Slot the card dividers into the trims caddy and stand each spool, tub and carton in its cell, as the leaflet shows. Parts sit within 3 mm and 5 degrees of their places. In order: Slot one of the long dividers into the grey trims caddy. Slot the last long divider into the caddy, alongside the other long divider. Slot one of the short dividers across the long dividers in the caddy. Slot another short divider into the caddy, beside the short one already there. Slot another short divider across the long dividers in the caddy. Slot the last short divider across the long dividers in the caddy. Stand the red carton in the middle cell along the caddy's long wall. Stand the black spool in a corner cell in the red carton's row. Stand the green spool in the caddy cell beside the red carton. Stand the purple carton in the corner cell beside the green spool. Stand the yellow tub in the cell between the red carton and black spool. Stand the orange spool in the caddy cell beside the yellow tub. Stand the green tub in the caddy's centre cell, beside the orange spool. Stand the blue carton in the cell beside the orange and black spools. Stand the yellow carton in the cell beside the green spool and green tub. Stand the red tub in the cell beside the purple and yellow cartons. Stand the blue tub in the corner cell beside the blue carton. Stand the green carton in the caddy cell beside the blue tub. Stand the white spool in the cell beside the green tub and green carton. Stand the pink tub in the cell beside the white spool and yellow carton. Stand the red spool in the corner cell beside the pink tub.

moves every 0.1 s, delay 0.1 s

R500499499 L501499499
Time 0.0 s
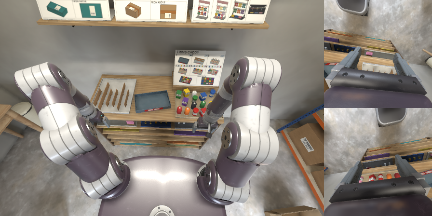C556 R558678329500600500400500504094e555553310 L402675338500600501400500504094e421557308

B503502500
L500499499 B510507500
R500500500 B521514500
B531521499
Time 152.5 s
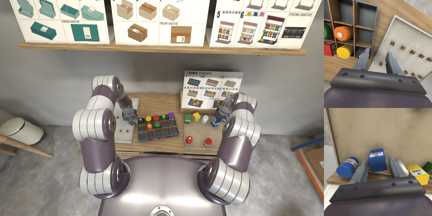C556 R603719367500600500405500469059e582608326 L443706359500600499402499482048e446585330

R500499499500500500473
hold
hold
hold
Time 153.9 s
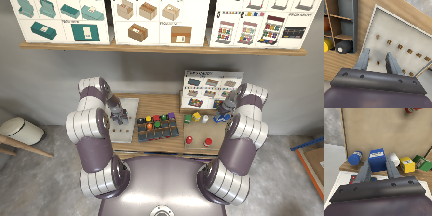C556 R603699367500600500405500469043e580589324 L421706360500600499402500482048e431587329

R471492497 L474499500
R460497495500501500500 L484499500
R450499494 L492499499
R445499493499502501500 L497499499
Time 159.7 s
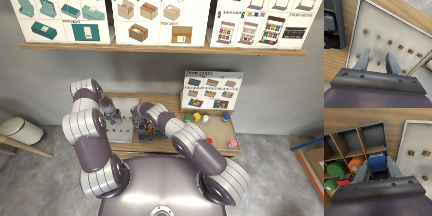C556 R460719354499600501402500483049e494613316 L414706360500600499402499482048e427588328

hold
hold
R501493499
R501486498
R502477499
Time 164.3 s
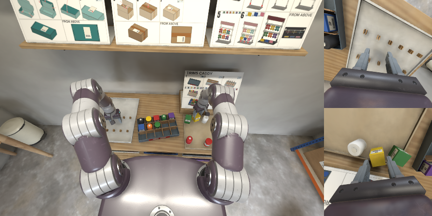C556 R568715378500600500408499461049e559604334 L414706360500600499402499482048e426588328

R501514500
R500507499
hold
hold
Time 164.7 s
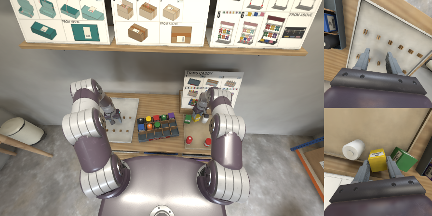C556 R568719378500600500408500461049e559607334 L414706360500600499402499482048e426588328

R500499499500500500483
hold
hold
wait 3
R500493499
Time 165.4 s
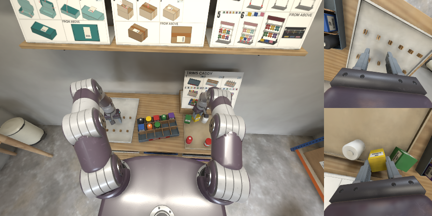C556 R568719378500600500408500461043e559607334 L414706360500600499402499482048e426588328

R500485499
R500472499
R500461498
R500457499
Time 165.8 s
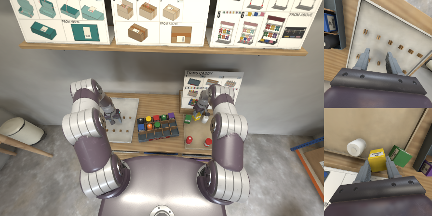C556 R567709378500600500408500461043e559598333 L414706360500600499402499482048e426588327

R499462498
R492473496500501500500
R482485494500502500500
R468494491499503500500
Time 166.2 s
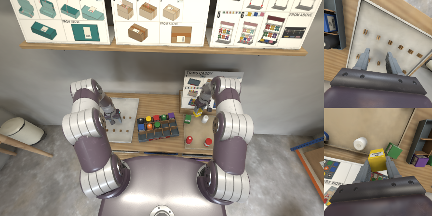C556 R564697377500600501407500462043e556587331 L413706360500600499402499482048e426588328

R457497488499504500500
R449498485500505500500
R444498483500506501500
R443499483500506501500
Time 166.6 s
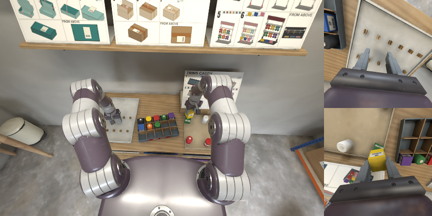C556 R544697372501600500405501469043e544583329 L414706360500600499402499482048e426588328

R443499484500506501500
R443499483499506501500
R444499483499506501500
R448499485500506501500
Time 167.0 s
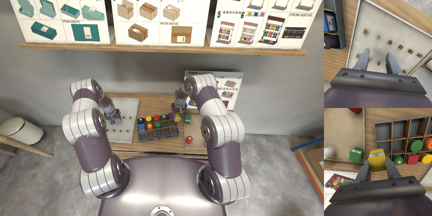C556 R520697366501600500403501477043e529581326 L414706360500600499402499482048e426588328

R455499487500505501500
R468499490500503501500
R480499494500502501500
R491499497
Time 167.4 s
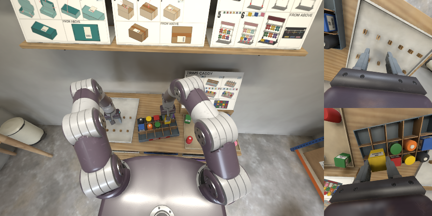C556 R506697362500600500402500482043e520582324 L414706360500600499402499482048e427588328

hold
hold
hold
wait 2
R502498499
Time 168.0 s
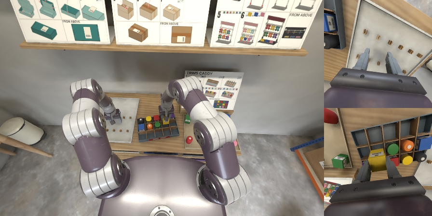C556 R505697362500600500402500483043e520582323 L414706360500600499402499482048e427588328

hold
hold
hold
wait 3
R500502498
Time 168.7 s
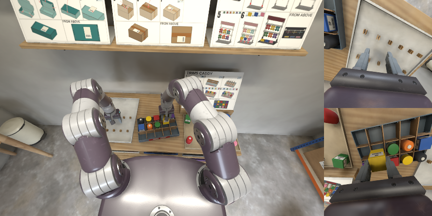C556 R505696362500600500402500483043e520582323 L414706360500600499402499482048e427588328

R500506497501500500500
R500511497
R501516497
R501523498
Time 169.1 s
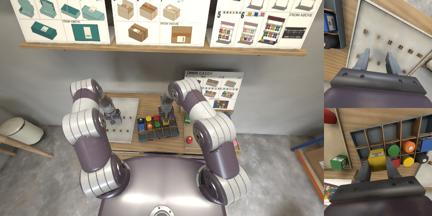C556 R505701361500600501402500483043e519585324 L414706360500600499402499482048e427588328

R501529499
R501531499
R501528499501500501500
R501520499
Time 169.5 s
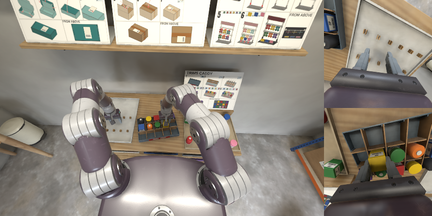C556 R505714361500600500402500483043e518596327 L414706360500600499402499482048e427588328

R501512499
R501507499
R501505499
hold
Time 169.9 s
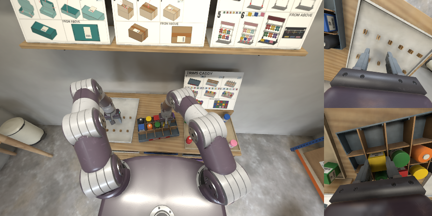C556 R505718361499600501402499483043e518600327 L414706360500600499402499482048e427588328

R501501499500500500510
R501500499500500500506
hold
hold
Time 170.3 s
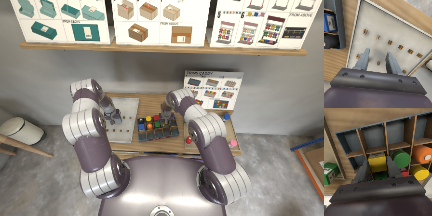C556 R505719361499600501402500483049e518600327 L414706360500600499402499482048e427588328

hold
hold
R501494498 L507499498500500500512
R501488498 L514499496
R501479499 L527498493
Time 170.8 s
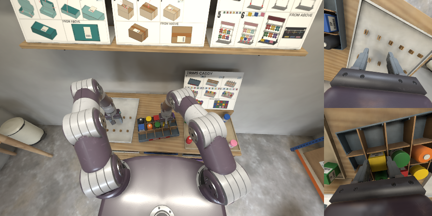C556 R505716361499600501402500483049e518598327 L416706359500600498402499482060e428588328

R503474499 L538498491
R509477499 L548498489
R517484498 L554499487
R528492498 L557499487
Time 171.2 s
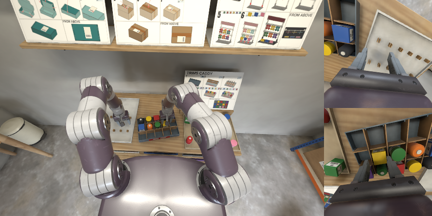C556 R508708361499600501402499483049e521590326 L435706356499600499402499482060e440585329

R538497498 L557499487
R547500497 L557499487
R552500497 L557499487501500499500
R554499497 L557499487
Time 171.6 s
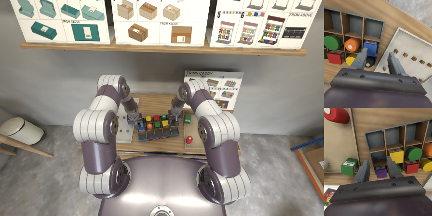C556 R526707360499600501402499482049e532587328 L458706351499600499402499482060e457583328

R554499496 L557499487
R553499497 L557499487
R552500497 L556499487
R546500497 L556499488
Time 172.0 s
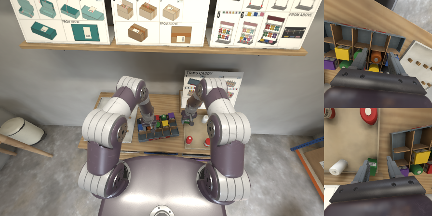C556 R547707359498600501402499483049e547586328 L481706346499600500402499482060e474583324

R539499498 L557499487
R527499498 L557499488
R517499498 L554500488
L550500489501500499500
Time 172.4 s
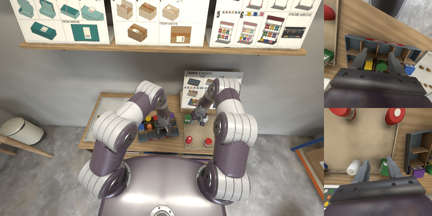C556 R560707358499600501402499483049e555586328 L505706341499600499402499482060e489585318

R501499500 L543499490
L531499493
R499499499 L519499496
L509499498
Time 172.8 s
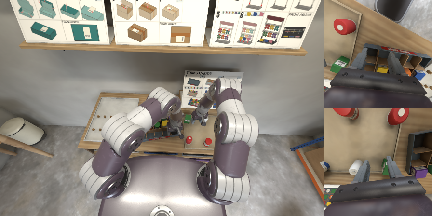C556 R560707359499600501402499482049e555586328 L519706338500600500402500482060e497587314

L503499499
hold
hold
hold
hold
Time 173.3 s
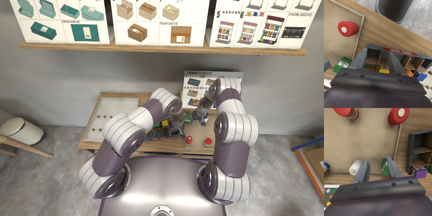C556 R560707359499600501402499483049e555586328 L520706338500600500402500482060e498587313

R498499499 L498499500
R497499499
hold
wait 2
B500497500
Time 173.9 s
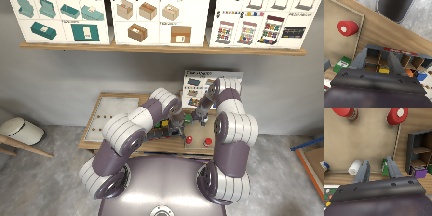C556 R560707359499600501402499483049e555586328 L519706338500600500402500482060e498587314

B499489500
B497477500
B496465499
B494455499
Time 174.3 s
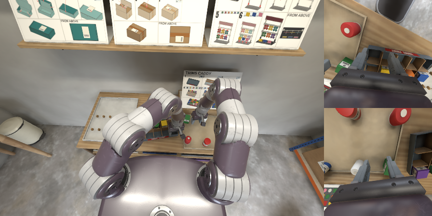C556 R561707358500600500402500483049e560586327 L521706338501600500402501482060e502587313

L504500498500501501500 B493447499
B493440499
B493437499
B493438499
